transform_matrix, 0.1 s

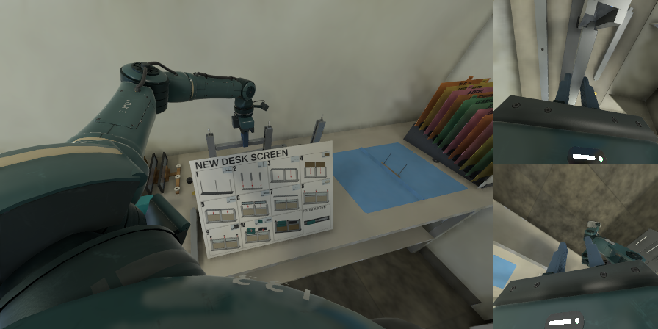R 276 -371 290, 0 0 -100, -96 -28 0, 34. L 537 452 156, 1 -1 -100, -58 -82 0, 19. Base. Head 41 42. Camera 92 55 571, 56 49 -67, 66 -76 0
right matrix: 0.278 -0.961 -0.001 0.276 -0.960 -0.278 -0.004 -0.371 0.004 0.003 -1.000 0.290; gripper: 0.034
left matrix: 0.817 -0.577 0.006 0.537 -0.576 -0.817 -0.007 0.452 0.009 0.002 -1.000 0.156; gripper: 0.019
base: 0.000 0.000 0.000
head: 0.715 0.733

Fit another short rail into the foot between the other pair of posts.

right matrix: 0.278 -0.961 -0.002 0.276 -0.961 -0.278 -0.004 -0.371 0.004 0.003 -1.000 0.290
left matrix: 0.817 -0.577 0.008 0.538 -0.577 -0.817 -0.007 0.451 0.011 0.001 -1.000 0.117; gripper: 0.010
